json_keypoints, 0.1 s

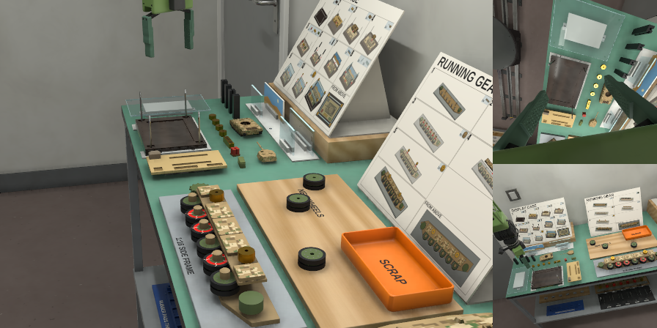R 809 108 196, 0 0 -100, 88 47 1, 104. Base. Camera 561 -1501 580, 24 89 -39, 97 -26 0
{"arm": {"points": [808.9, 107.7, 315.6, 754.8, 78.9, 195.3, 863.9, 137.7, 196.0]}, "base": [0.0, 0.0, 0.000]}

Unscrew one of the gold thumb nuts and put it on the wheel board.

{"arm": {"points": [803.3, 90.8, 319.6, 745.0, 69.8, 199.6, 862.0, 110.9, 199.7]}}
